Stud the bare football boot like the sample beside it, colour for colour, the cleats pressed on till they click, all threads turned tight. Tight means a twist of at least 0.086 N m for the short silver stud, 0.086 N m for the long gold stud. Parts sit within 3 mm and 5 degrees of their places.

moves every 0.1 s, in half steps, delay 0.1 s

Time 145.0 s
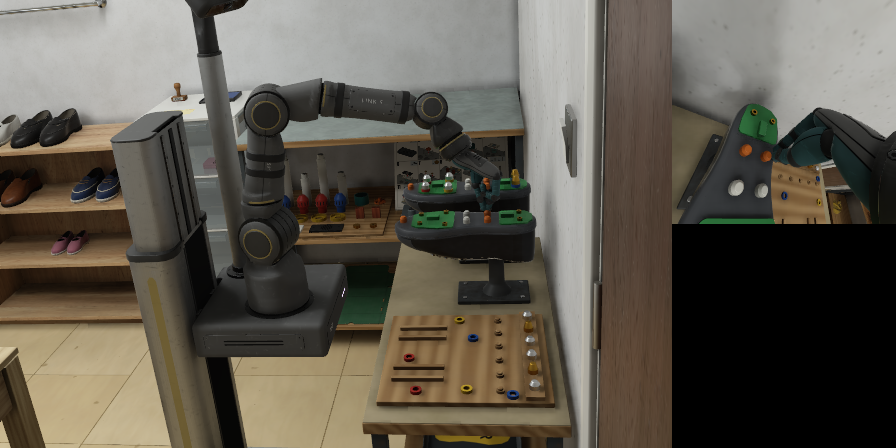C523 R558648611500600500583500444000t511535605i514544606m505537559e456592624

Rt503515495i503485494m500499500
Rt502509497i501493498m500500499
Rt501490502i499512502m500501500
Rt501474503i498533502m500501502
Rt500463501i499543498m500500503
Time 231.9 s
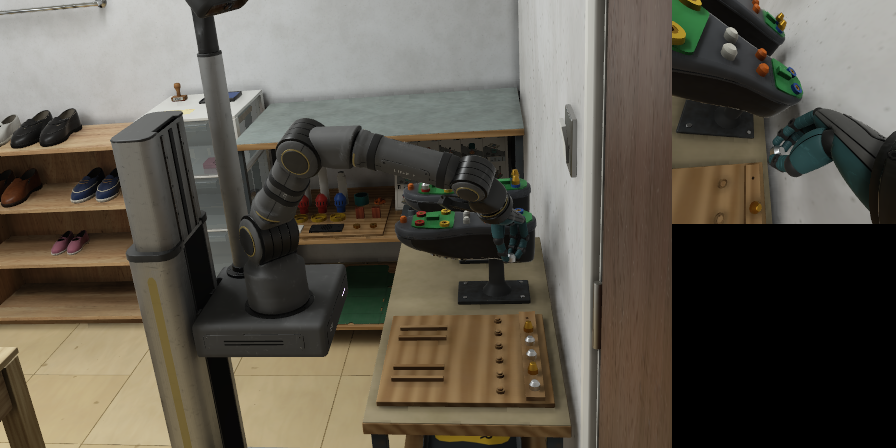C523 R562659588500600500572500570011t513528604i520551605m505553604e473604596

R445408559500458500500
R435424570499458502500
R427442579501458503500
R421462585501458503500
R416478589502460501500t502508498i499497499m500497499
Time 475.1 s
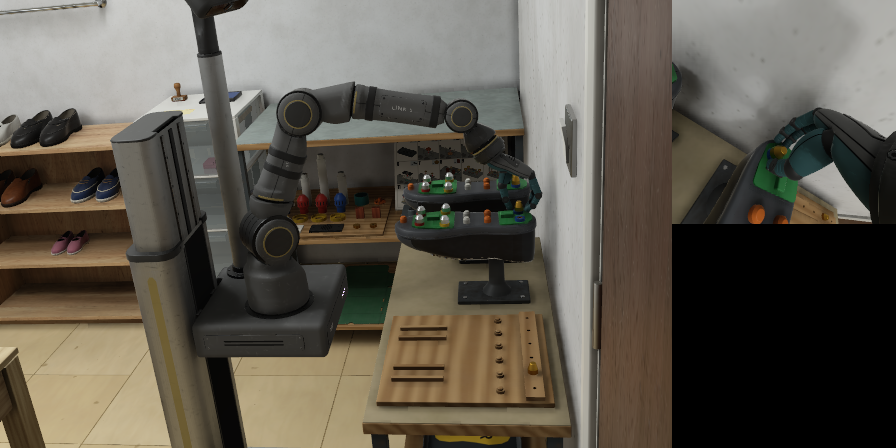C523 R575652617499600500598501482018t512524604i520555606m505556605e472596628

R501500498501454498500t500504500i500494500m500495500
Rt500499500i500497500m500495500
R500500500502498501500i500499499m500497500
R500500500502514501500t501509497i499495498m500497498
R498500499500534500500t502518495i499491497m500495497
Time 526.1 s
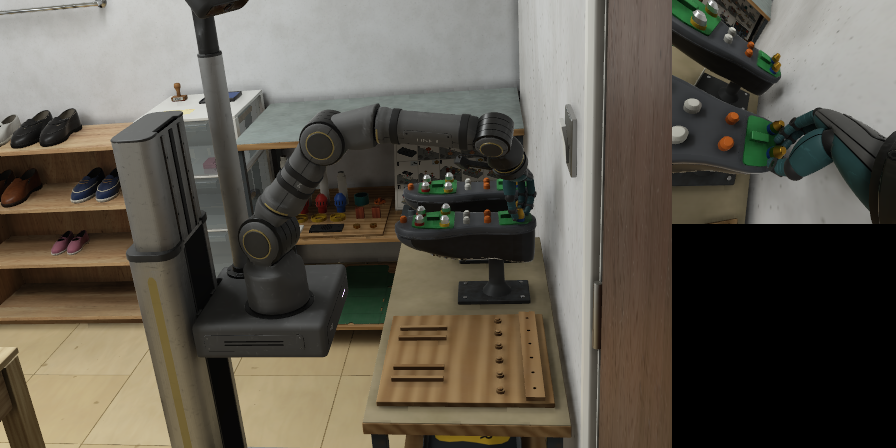C523 R573652608500600500563500578020t512523604i520556605m506556605e484605609

hold
hold
R501500498t500502500i500496500m500497500
Rt500503500i500495500m500496500
R501502498500502500500i500495500m500496500
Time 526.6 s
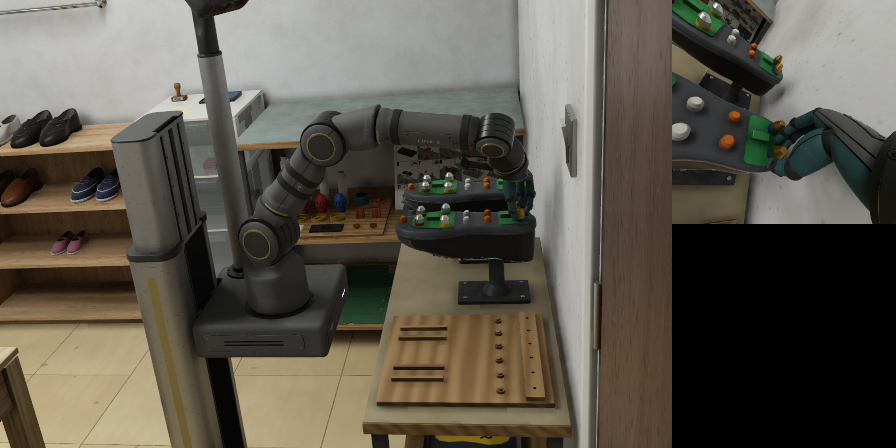C523 R573652608500600500563500577017t512524604i520553605m506554605e484605609

Rt500503501i500495500m500496500
R500500500500502500500t500503501i500498500m500496500
R498500499500504500500t500502499i499498499m500499499
R498500499500522500500t501510497i499495498m499496498
R498500499500540500500t502518493i498491496m499492496
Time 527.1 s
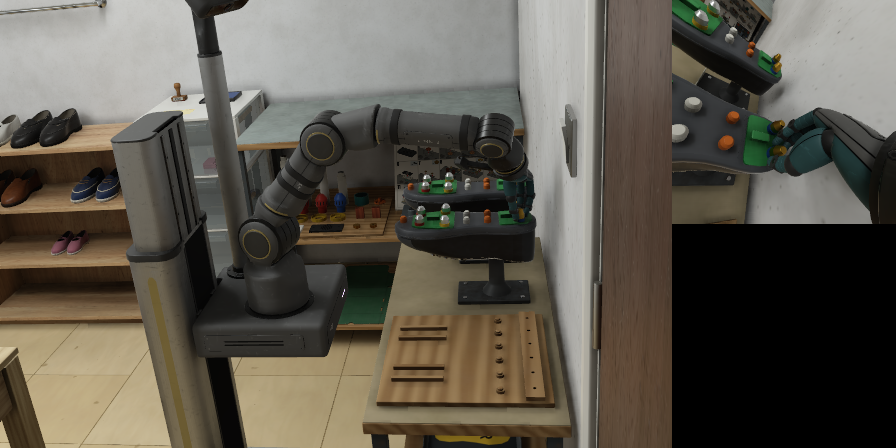C523 R573652608500600500567500574012t512526604i520551605m506552605e483604610

R500498500500556500500t502519493i498490496m499491496
R500498500500562500500t503519493i498489497m500490496
R501498498500564500500i498490497m500489496
R501498498500564500500t506519493
R501500498500564500500m499488495
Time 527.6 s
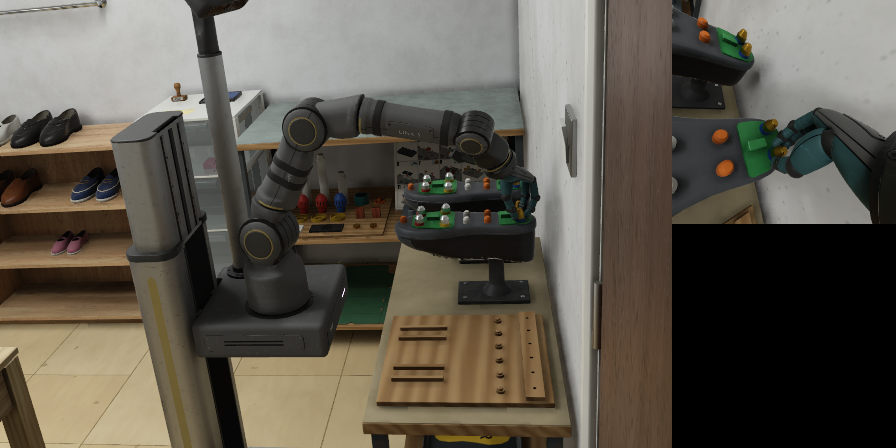C523 R573652608500600500593500537010t509527604i520548605m506552605e475598616

R501500496500564500500
R501500496500564500500
R499500497500564500500t509519493i498492497
R499500497500564500500
R499500497500564500500
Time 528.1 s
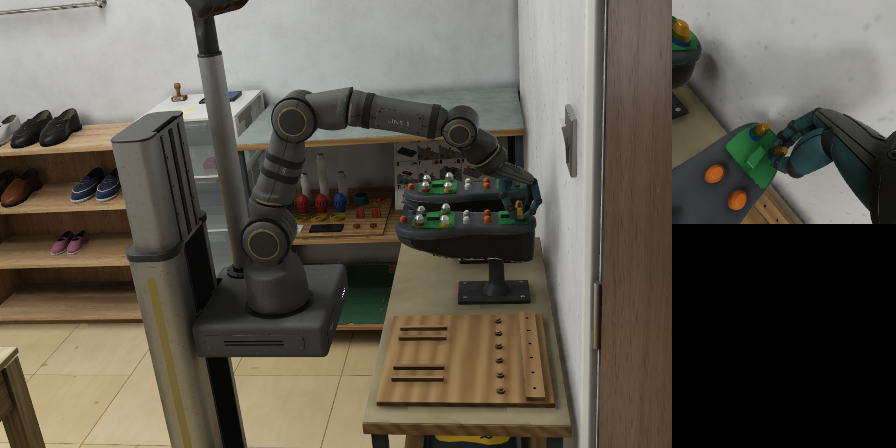C523 R573652608500600500599500488009t509528604i520548605m506552605e470596622

R501500496499566502500
R499500494499562502500
R500500493499544502500
Rt504519492i499493497m498485493
R498500492500508500500
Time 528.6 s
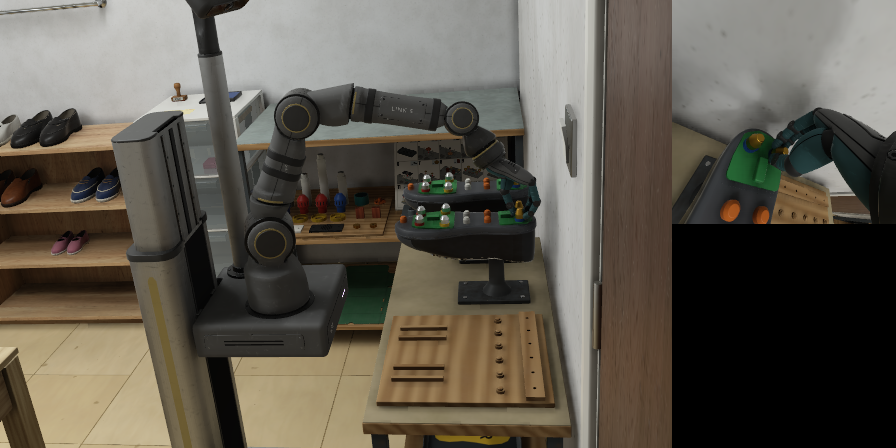C523 R573652609500600500588500452008t513529604i520546604m506553606e471596626

hold
hold
R499500497500500500500
hold
hold
hold
R499500497500500500500
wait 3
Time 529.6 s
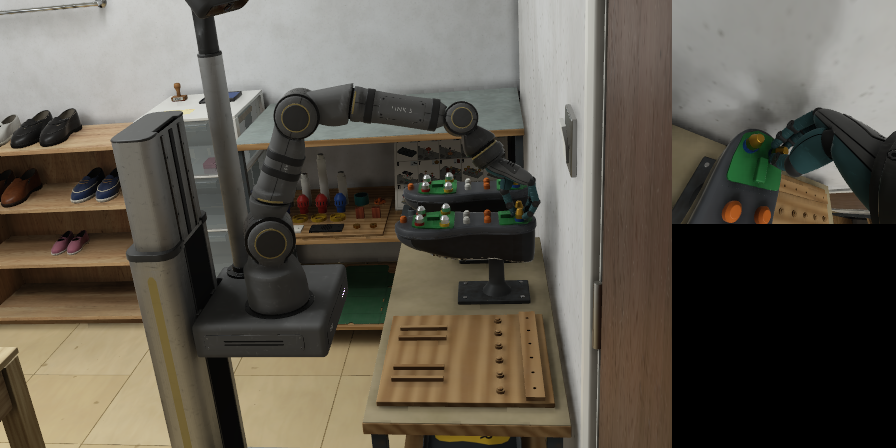C523 R573652609501600499588499452007t513529603i520546604m505553606e471596626

Rt504518493i498495498
R499500494501500503500t502509497i499497499m500492497
R498500492501496503500t500499500i501500500m500500501
R498500492501488503500i500501500m500501500
R498500492502474501500t500499500i500502500m500502500
R499500494502446501500t500499500i499502500m500502499
R498500496502420501500t500498500i500503500m500504500
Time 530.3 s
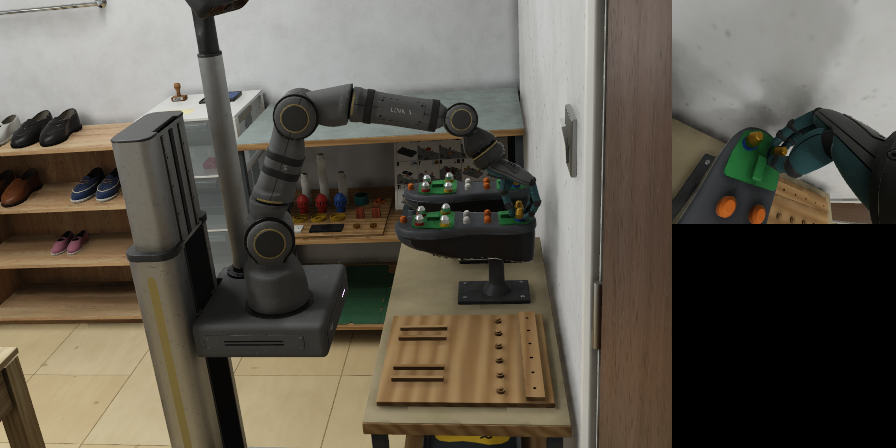C523 R573652608500600500594500466013t513526604i521549605m505555606e470596624

R499498497502404501500t499494500i500508500m500504500
R501496498500398500500i499509499
R503498499501394498500t500496500i499509499m500501499
R502500501503394499500t500503500i499498500m500495499
R500500500503396499500i499498501m500494499
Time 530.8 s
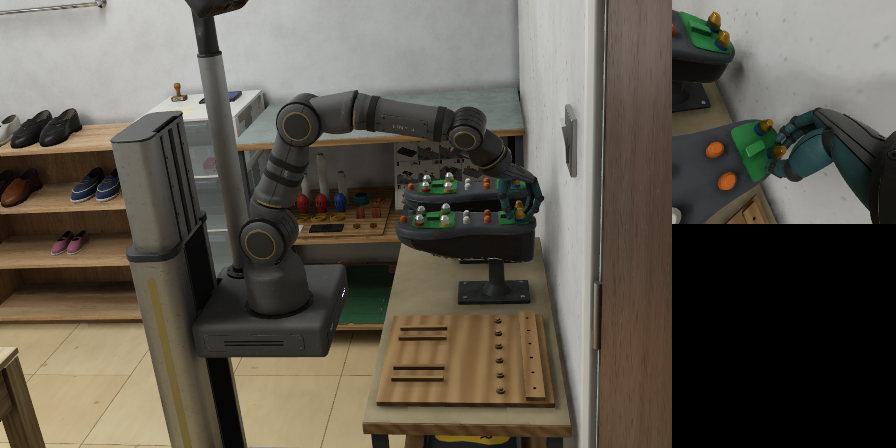C523 R573652608499600499591501541024t513521604i520559604m505557605e476599615

R500500500503402499500i500498501
R501500498503432499500t500504500i500496500m500495500
Ri500495500m500496500
Rt500498500m500496500
R498500499500504500500i500495500m500501500
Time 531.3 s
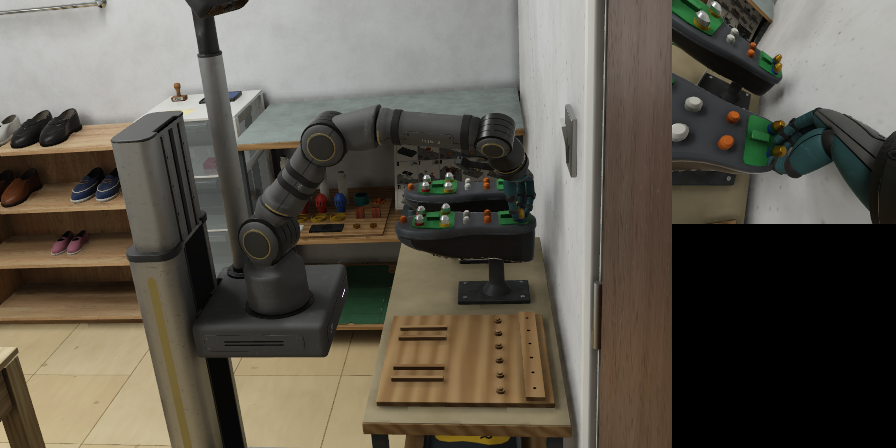C523 R573652608500600500563500577014t513525604i520552605m505551606e484606609

R498500499500524500500t500498500i500495500
R498500499500542500500i500495500
R500500500500556500500t500505499i499498499m500496499
R500500500500562500500t501513496i498495497m500492497
R500498500500564500500t502520493i498492496m500489495
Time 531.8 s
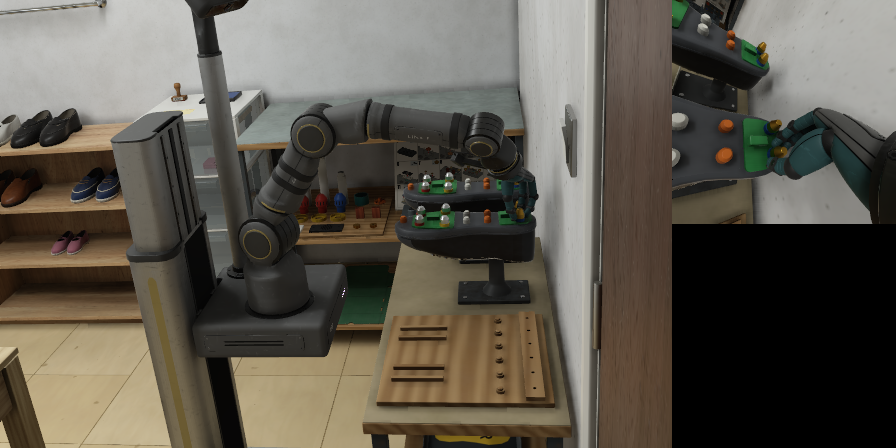C523 R573652608499600500584500555012t513525604i520549605m505551605e478601613

R498498499498564499500t501513496i499494498m500492497
R499498497498564499500t502512497
R501498498500564500500t504512497i499496499m499491496
R501498498500564500500t505514496i499495498m499489495
R501498498500564500500t506516494i498494497m499488494
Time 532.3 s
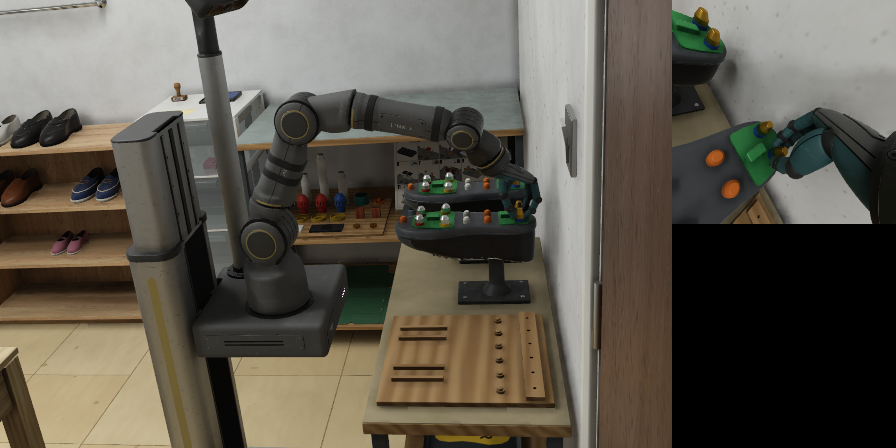C523 R573652608500600500600500508010t511527604i520547605m506552606e471597620

R501498498500564500500t506518493i498493497m499487494
R501500496500566500500
R501500496500566500500t504518494m498485494
R500500493500562500500m498485493
R498500492500544500500
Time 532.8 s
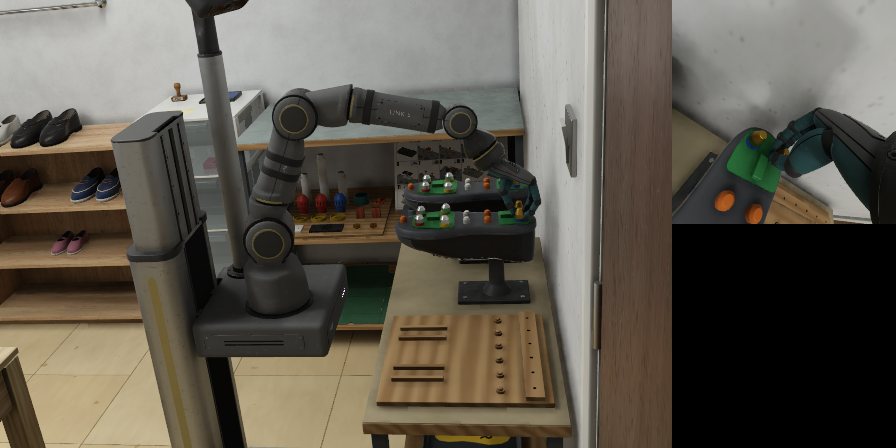C523 R574652609500600500593500464006t513529603i519545603m506552606e470596624

hold
hold
Rt505518493i500496499m499483492
hold
R499500497500500500500
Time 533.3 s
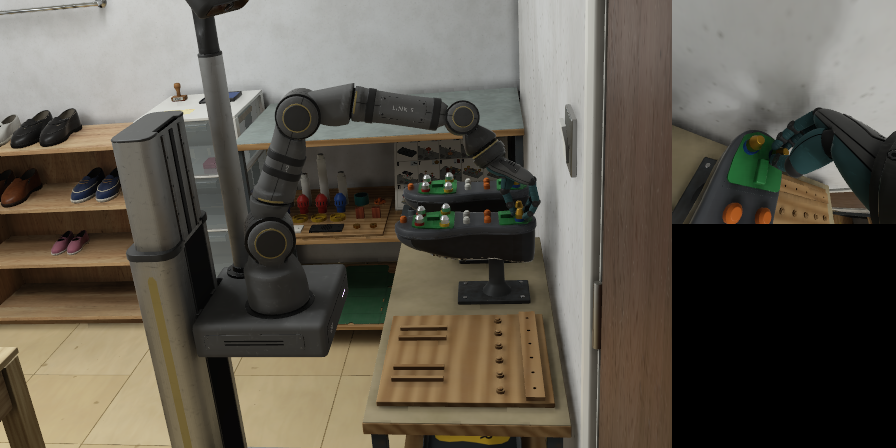C523 R574652609501600500588499452007t512529603i520544604m503552606e471596626

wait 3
Rt503515495i499497499m503486493
R501500496t501506498i499499500m502494498
R499502494501502503500t500499500i500501500m499500500
R497502493t500499500m499501500
Rt500498500i500502500m499501500
Rt500498500i500502500m499502500
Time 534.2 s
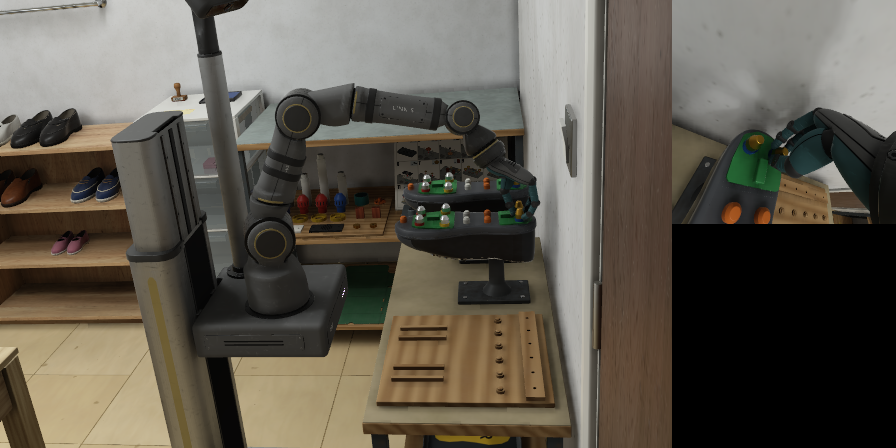C523 R573652609500600500588500452009t512527604i521546604m501552606e471596626

Rt500495500i500505500m499504499
Rt500492500i500511500m502506499
Rt501492501i499512500m502504499
Rt501495501i499511500m504502500
Ri499503501
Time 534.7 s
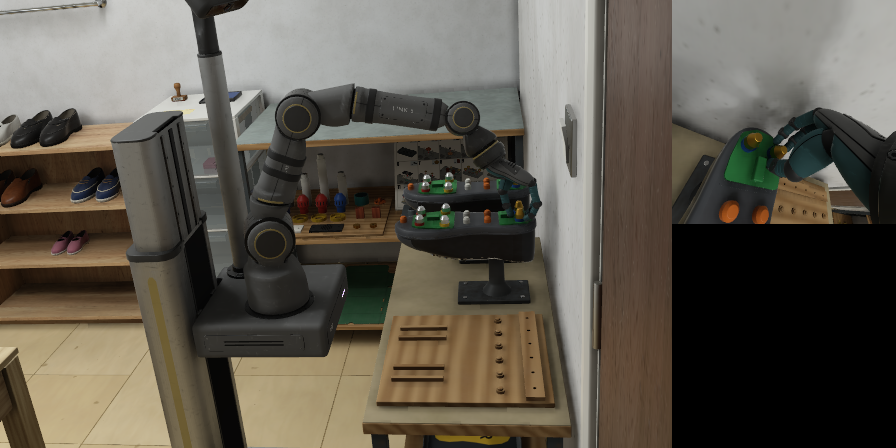C523 R573652608500600500587500451023t512521604i521556604m502558605e471596626

hold
Rt501498501m501500500
R500498500i500498500
R500496500
R500480500
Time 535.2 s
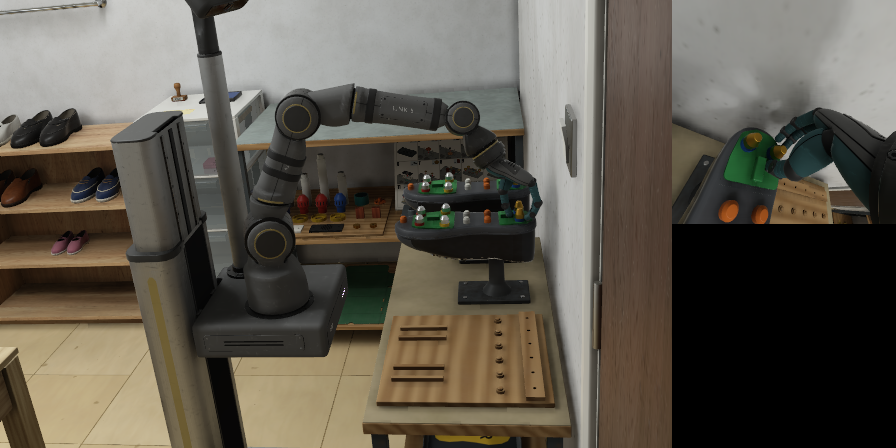C523 R573652608500600500587500451026t512520605i520559605m505558605e471596626

R498456499t502498500
R484432487500498500500
R464418472500496500500t500500499i500502500m500502500
R437428454500488500500t499495500i500507500m500508500
R415450440500482500500t499490500i500513500m500513500
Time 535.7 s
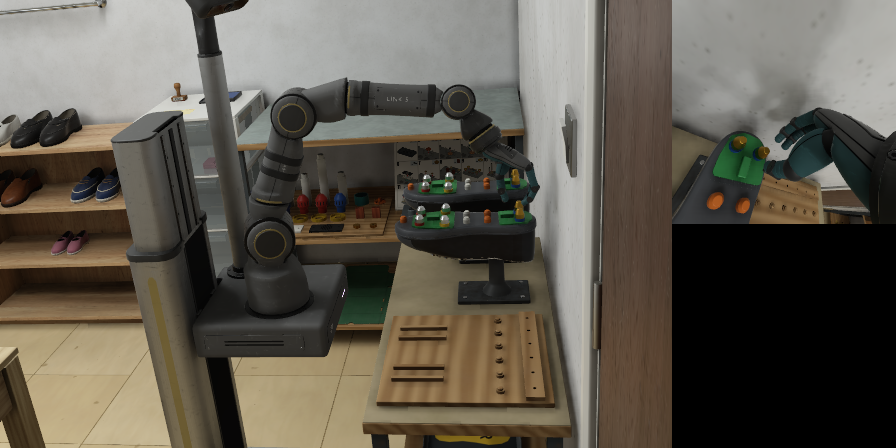C523 R569640605500600500588500453028t513518604i520559605m505559605e465594624

R403470429500478500500t499485500i500516500m500516500
R398480426500476500500
R398486426500476500500t500493500
R398488426502476501500i500502500
R401488428502476501500
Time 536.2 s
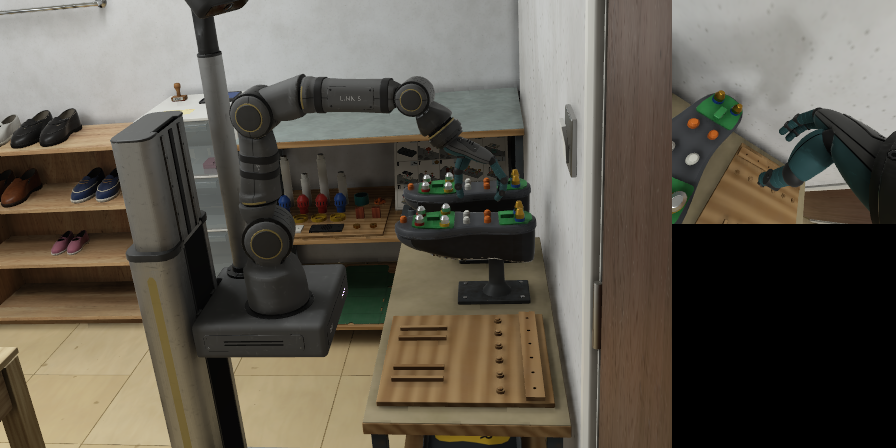C523 R547634590501600500595499469059t512503605i520575605m505575605e446592622

R406488432499478502500
R422490444499482502500
R442492457499486502500
R466496475
hold
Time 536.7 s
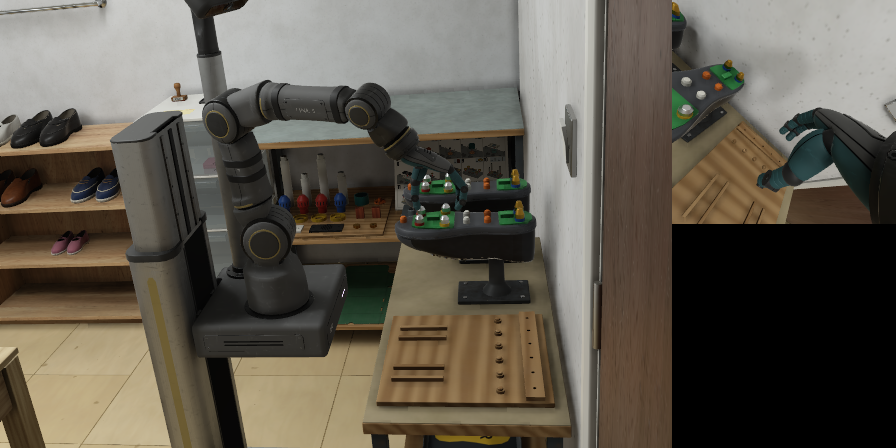C523 R529631577500600500599500483060t512503605i520576605m505576605e437593621

hold
hold
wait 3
R503502499
hold
hold
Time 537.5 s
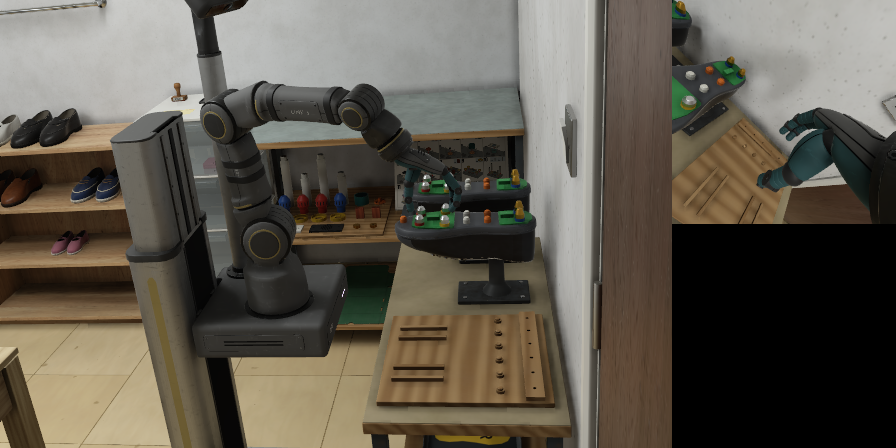C523 R528631576500600500599500484060t512503605i520576605m505576605e437593621

hold
hold
hold
hold
hold
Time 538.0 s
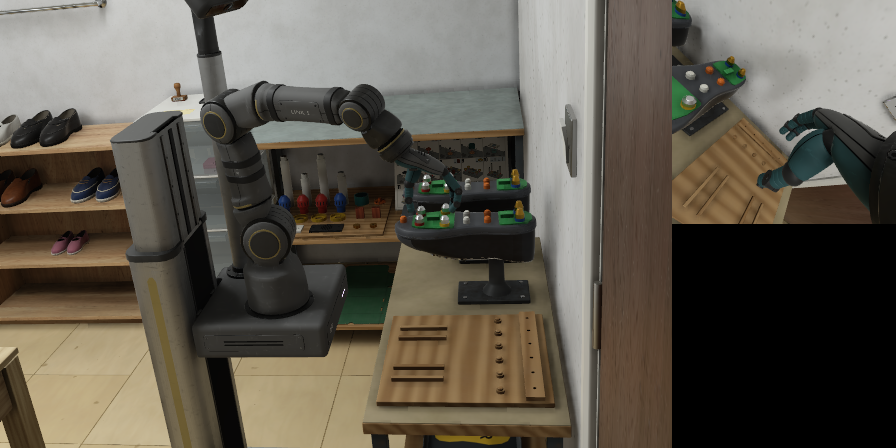C523 R528631576500600500599500484060t512503605i520576605m505576605e437593621

hold
hold
hold
hold
hold
